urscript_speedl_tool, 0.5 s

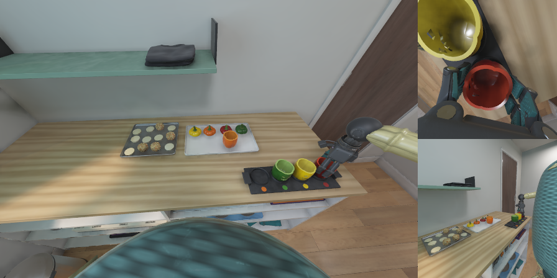R 537 553 364, 0 100 0, 66 0 75, 75. Base. Head 11 45. Camera 1437, 0 71 70, 100 0 0

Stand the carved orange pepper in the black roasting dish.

speedl(in_tool([0.000, 0.000, 0.002, 0.00, 0.00, 0.00]), a=5)
rq_move(56)
set_base([0.000, 0.000, 0.000])
set_head([0.00, 0.00])
